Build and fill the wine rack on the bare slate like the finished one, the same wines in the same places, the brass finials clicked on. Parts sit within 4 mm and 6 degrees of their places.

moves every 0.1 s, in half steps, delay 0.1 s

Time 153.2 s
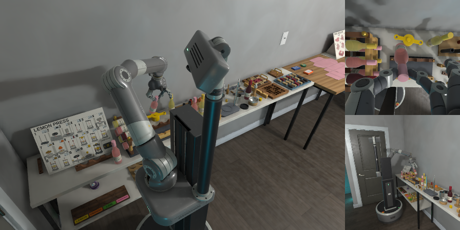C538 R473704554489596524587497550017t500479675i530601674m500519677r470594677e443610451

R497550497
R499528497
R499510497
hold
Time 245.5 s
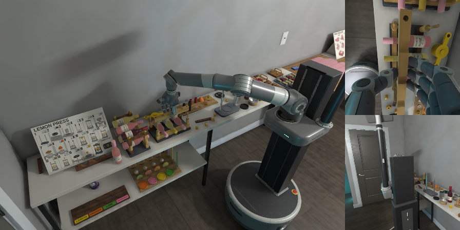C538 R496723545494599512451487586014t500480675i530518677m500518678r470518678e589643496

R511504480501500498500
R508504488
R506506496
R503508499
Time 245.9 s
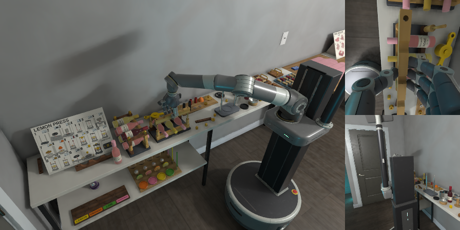C538 R498724541495599512451487586014t500480675i530518677m500518678r470518678e590642492

R501510498
R500514500
R500514500
R500512500
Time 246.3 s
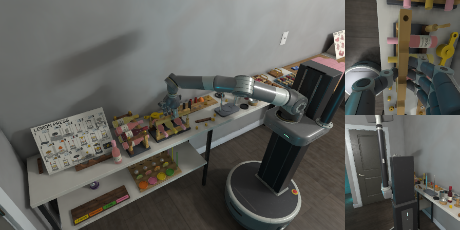C538 R498727541495599512451487586014t500480675i530518677m500518678r470518678e590642492

hold
hold
hold
hold
R500518500
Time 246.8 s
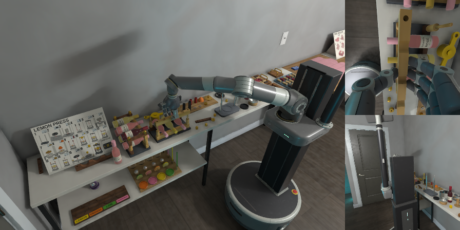C538 R498728541495599512451487586014t500480675i530518677m500518678r470518678e590643492

R500536500
R500544500
R500542500
R502534501
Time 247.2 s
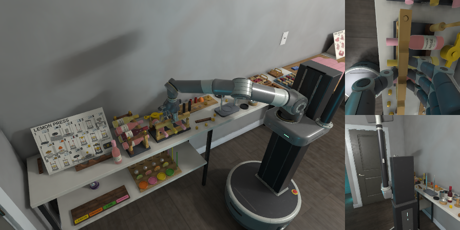C538 R498736541495599512451487586014t500480675i530518677m500518678r470518678e589646492

R502522501t500515494i500493498m500492497r500492496
R501510498t500505498i500498499m500497499r500497499
R501502498t500499500i500501500m500501500r500501500
Rt500498500i500502500m500502500r500502500
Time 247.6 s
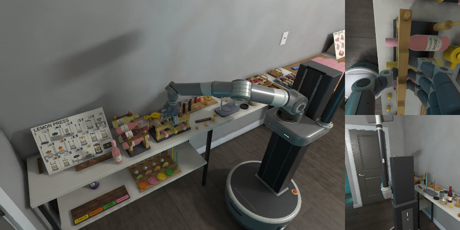C538 R498740541495599512451487586016t500480675i530518677m500519678r470519677e588648491

Rt500497500i500503500m500503500r500503500
Rt500496500i500504500m500504500r500504500
hold
Rt500497500i500503500m500503500
R500496500t500498500
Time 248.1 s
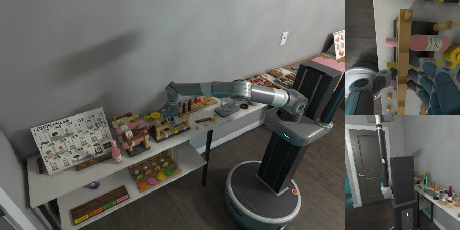C538 R498740541495599512451487586024t500475676i530523678m500523678r470523678e588648491

R503476499t500498500r500501500
R511454497t500497500i500503500m500503500r500503500e513476487
R542450486
R575462476
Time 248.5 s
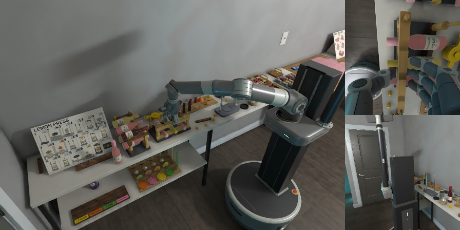C538 R500734540494599512451487586030t500472676i530526678m500526678r470526678e592642488

R594474470498500499500
R600484470
R600494470499500497500
R601500468
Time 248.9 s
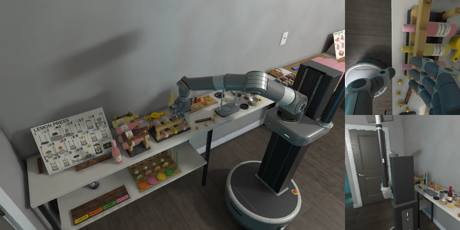C538 R518729535494599511451488586032t500471676i530527678m500527678r470527678e602629479

R601504468497500497500
R598508469e562460472
R591512473e555470474
R578516475499500496500
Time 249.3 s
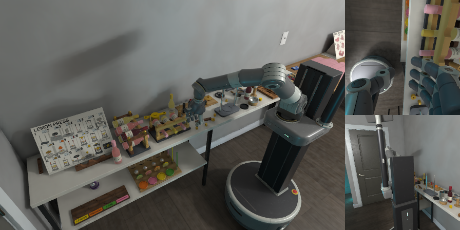C538 R539730528494599509451489586032t500471676i530527678m500527678r470527678e617617472

R556514483
R534510492
R516506495
hold
